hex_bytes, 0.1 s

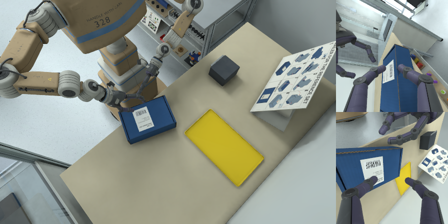R -149 878 380, 65 75 7, 71 -64 28, 63, tips 0 -41 147, 0 38 147. L -151 942 482, -50 31 -81, -17 88 44, 27, tips 0 22 146, 0 -22 147. Base. Camera 1860, -1 93 37, 100 1 0

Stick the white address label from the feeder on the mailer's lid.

7F78037E880080080085E8008008008008008008077F07E8800800800CA1800800800800800800800800800
